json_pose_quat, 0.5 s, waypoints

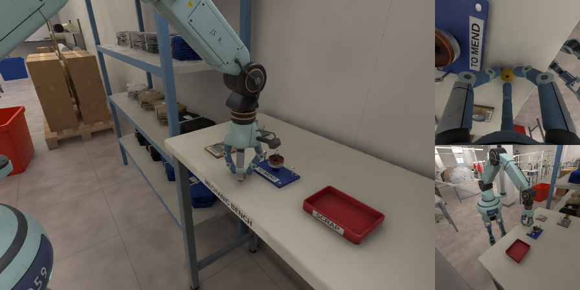R 510 193 22, -1 1 -100, -98 -18 1, 28, tips 0 -22 147, 18 10 147, -20 11 146. Base. Camera 370 -346 390, 13 88 -46, 99 -16 -3
{"arm": {"position": [0.510, 0.193, 0.022], "rotation": [0.001, 0.767, -0.642, -0.005], "gripper": 0.028, "thumb": [0.000, -0.022, 0.147], "index": [0.018, 0.010, 0.147], "middle": [-0.020, 0.011, 0.146]}, "base": [0.000, 0.000, 0.000]}

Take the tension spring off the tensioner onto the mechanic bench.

{"arm": {"position": [0.560, 0.197, 0.104], "rotation": [-0.001, 0.757, -0.653, -0.004], "gripper": 0.026, "thumb": [0.000, -0.021, 0.146], "index": [0.019, 0.011, 0.147], "middle": [-0.018, 0.010, 0.146]}}
